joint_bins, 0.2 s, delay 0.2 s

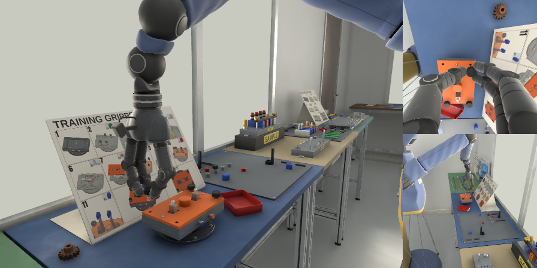R joints 122 -8 -117 101 -53 24 -158, 619 257 114, 3 0 -100, 100 -4 3, 11, tips 0 -17 176, 15 17 178, -15 16 178. Torso joints 663. Base. Camera 185 647 342, 59 -79 -19, -80 -60 -1

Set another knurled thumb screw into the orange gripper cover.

127 128 127 128 129 127 128 0 128 128 128 128 128 128 128 128 128 128 128 128 128
